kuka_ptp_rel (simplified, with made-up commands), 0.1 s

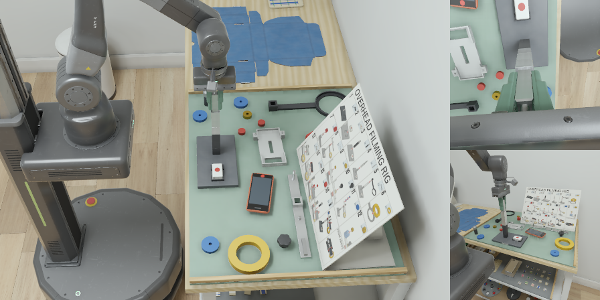R joints -7 22 108 0 49 -83, 424 -22 223, 0 0 -100, -100 0 0, 16. Torso joints 483. Base. Camera 411 -1125 1285, 2 66 -75, 100 -4 -1

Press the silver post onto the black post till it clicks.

GRIP(31.6)
